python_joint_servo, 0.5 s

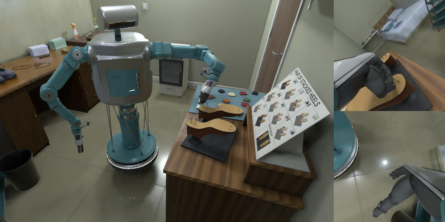R joints 31 51 -116 77 -15 -32 113, 108 -384 426, -49 -14 -86, 86 4 -50, 96, tips 15 -12 123, 21 106 124, 4 106 125. L joints -42 80 54 105 111 -56 -43, 442 444 901, 8 -7 -99, -75 65 -11, 0, tips 17 -36 106, 19 -53 107, 7 -43 67. Torso joints 219. Base. Camera 1329 40 1476, -82 17 -55, 20 98 1
right.servo_j([0.535, 0.885, -2.031, 1.349, -0.254, -0.555, 1.971])
right.gripper.move(0.096)
right.move_thumb(0.015, -0.012, 0.123)
right.move_index(0.021, 0.106, 0.124)
right.move_middle(0.004, 0.106, 0.125)
left.servo_j([-0.738, 1.388, 0.934, 1.836, 1.944, -0.976, -0.747])
left.gripper.move(0.000)
left.move_thumb(0.017, -0.036, 0.106)
left.move_index(0.019, -0.053, 0.107)
left.move_middle(0.007, -0.043, 0.067)
torso.move(0.219)
base.move(0.000, 0.000, 0.000)

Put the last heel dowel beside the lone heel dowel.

left.servo_j([-0.741, 1.391, 0.923, 1.838, 1.944, -0.961, -0.748])
left.move_thumb(0.019, -0.043, 0.103)
left.move_index(0.020, -0.047, 0.104)
left.move_middle(0.007, -0.044, 0.065)
